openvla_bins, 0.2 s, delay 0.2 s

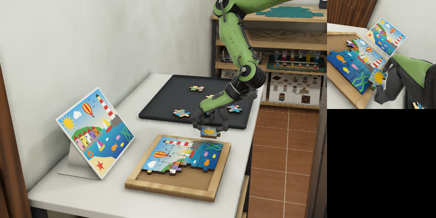R 144 72 1241, -8 91 40, -99 -11 5, 27, tips 16 19 107, 17 77 108, 7 45 63, -11 43 56. Base. Camera 623, -3 -91 -40

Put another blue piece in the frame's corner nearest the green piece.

102 137 108 127 132 137 33 128 128 128 128 128 128 128 128 128 128 128 128 128 128 128
